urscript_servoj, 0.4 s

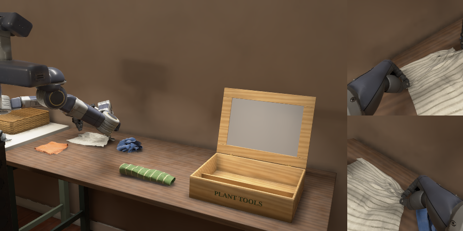R joints 20 59 -72 62 40 -53 44, 658 -58 876, 0 22 -98, 100 4 1, 0, tips 15 37 125, 17 52 126, 6 45 63, -10 43 57, -22 42 52. L joints 37 60 -79 68 49 -50 35, 648 159 877, 1 -22 -98, -100 2 -1, 0, tips 14 -42 125, 17 -51 125, 7 -45 64, -10 -43 57, -22 -41 51. Torso joints 604. Base. Camera -999 -1355 1538, 86 45 -25, 47 -88 2
servoj([0.3577, 1.0290, -1.2548, 1.0899, 0.6956, -0.9176, 0.7611]) # right
rq_move(255) # right
set_thumb([0.015, 0.037, 0.125]) # right
set_index([0.017, 0.052, 0.126]) # right
set_middle([0.006, 0.045, 0.063]) # right
set_ring([-0.010, 0.043, 0.057]) # right
set_little([-0.022, 0.042, 0.052]) # right
servoj([0.6426, 1.0543, -1.3749, 1.1921, 0.8493, -0.8711, 0.6160]) # left
rq_move(255) # left
set_thumb([0.014, -0.042, 0.125]) # left
set_index([0.017, -0.051, 0.125]) # left
set_middle([0.007, -0.045, 0.064]) # left
set_ring([-0.010, -0.043, 0.057]) # left
set_little([-0.022, -0.041, 0.051]) # left
set_torso([0.604])
set_base([0.000, 0.000, 0.0000])

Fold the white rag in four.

servoj([0.3607, 1.0367, -1.2490, 1.0975, 0.7024, -0.9303, 0.7574]) # right
set_thumb([0.016, 0.050, 0.122]) # right
set_index([0.019, 0.040, 0.122]) # right
set_little([-0.021, 0.041, 0.051]) # right
servoj([0.6438, 1.0623, -1.3687, 1.2030, 0.8530, -0.8859, 0.6192]) # left
set_thumb([0.015, -0.045, 0.123]) # left
set_index([0.017, -0.048, 0.125]) # left
set_middle([0.007, -0.044, 0.068]) # left
set_ring([-0.010, -0.041, 0.060]) # left
set_little([-0.021, -0.041, 0.054]) # left
